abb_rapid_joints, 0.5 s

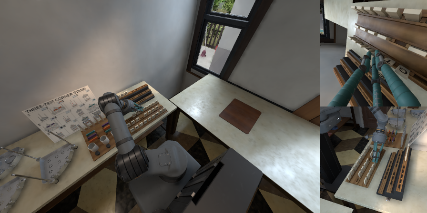R joints -57 68 70 71 -75 58 -41, 585 -158 59, -3 -67 -74, -86 40 -33, 14. Torso joints 777. Base. Camera -1 118 827, 49 -42 -76, -65 -76 0
MoveAbsJ [-56.7,68.2,70.4,70.6,-75.4,58.3,-40.7], vmax, fine, tool0;
g_MoveTo 14.5;
Set_torso [776.6];
Set_base [0.0,0.0,0.0];

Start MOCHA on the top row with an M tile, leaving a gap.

MoveAbsJ [-56.8,68.4,69.0,71.5,-75.1,58.6,-41.4], vmax, fine, tool0;
g_MoveTo 7.9;
Set_base [0.1,0.1,0.0];
